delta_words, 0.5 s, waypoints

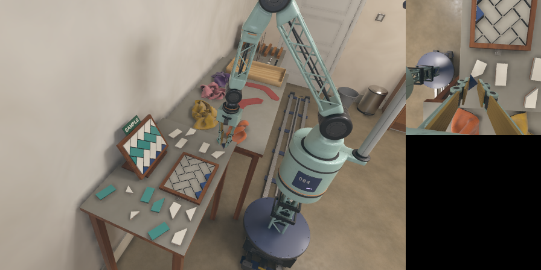R 225 998 1126, 1 100 1, -89 0 45, 26. Base. Camera 1084, 6 65 76, 100 -10 0

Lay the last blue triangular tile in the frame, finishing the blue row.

R left 58 down 8 near 122 tipnear 1 ccw 3 close 6 B500500500
